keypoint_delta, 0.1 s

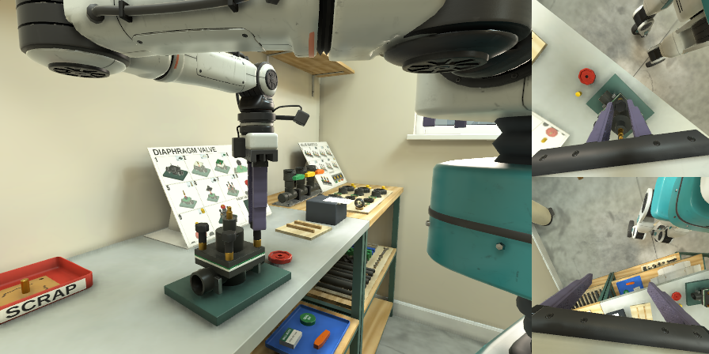R 437 -37 716, 0 100 0, -86 0 -51, 128. L -17 158 543, 0 100 0, 23 0 -97, 32. Base. Camera 1113, 0 13 99, 100 0 0

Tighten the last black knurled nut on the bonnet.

R500500500 L500500500506500521494500479 B500500500
